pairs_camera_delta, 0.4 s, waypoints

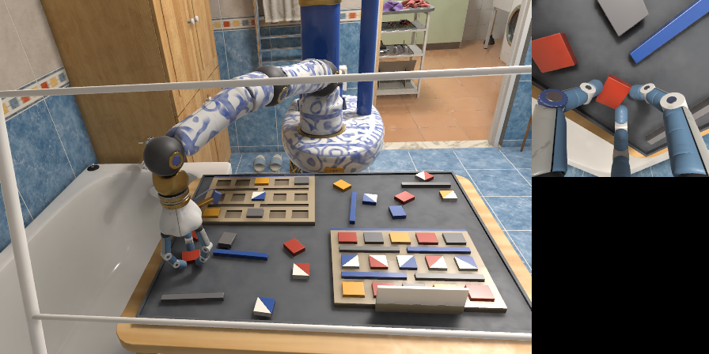R -165 176 829, 9 85 51, 18 49 -85, 34, tips 0 -33 147, 17 11 147, -17 11 147. Base. Camera 593, -8 -85 -52

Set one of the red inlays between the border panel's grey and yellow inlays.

position x=+2 y=-15 z=-3 rotation rx=+0.1 ry=+0.4 rz=+0.2 grip=-19 thumb thumb_x=+0 thumb_y=+3 thumb_z=-2 index index_x=-6 index_y=-5 index_z=-3 middle middle_x=+5 middle_y=-5 middle_z=-3 | base forward=+0 left=+0 turn_left=+0.0
